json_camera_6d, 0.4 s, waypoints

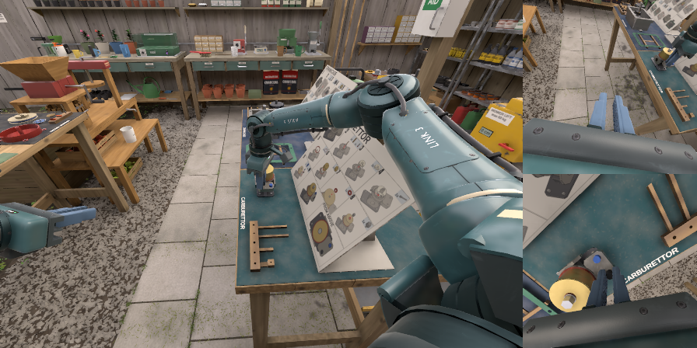R -1 31 693, 0 79 61, -35 57 -74, 11. L -355 78 425, 22 -3 97, 96 16 -22, 12. Base. Camera 513, 0 -79 -61
{"right": {"position": [-0.001, 0.031, 0.693], "rotation": [0.937, 0.212, -0.277, -0.348, 0.575, -0.741], "gripper": 0.011}, "left": {"position": [-0.355, 0.078, 0.425], "rotation": [0.155, -0.986, -0.062, 0.962, 0.165, -0.217], "gripper": 0.012}, "base": [0.000, 0.000, 0.000]}

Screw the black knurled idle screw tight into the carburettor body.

{"right": {"position": [-0.001, 0.031, 0.693], "rotation": [0.937, 0.212, -0.277, -0.348, 0.575, -0.741], "gripper": 0.026}, "left": {"position": [-0.355, 0.078, 0.425], "rotation": [0.155, -0.986, -0.062, 0.962, 0.165, -0.217], "gripper": 0.012}, "base": [0.000, 0.000, 0.000]}
